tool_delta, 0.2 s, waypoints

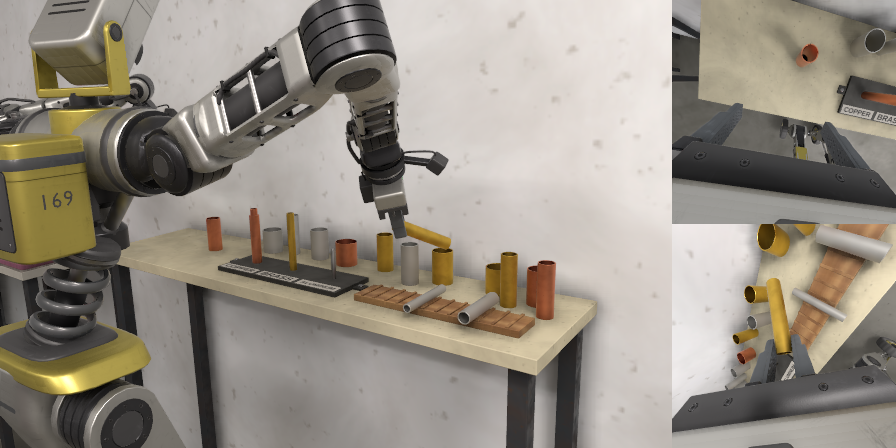R 98 241 1024, 21 83 51, 1 52 -85, 21. L -411 201 1409, 11 98 14, 78 0 -62, 110. Base. Camera 393, -1 22 97, 100 4 0

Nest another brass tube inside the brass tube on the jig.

R479474497501496519479 B500500500
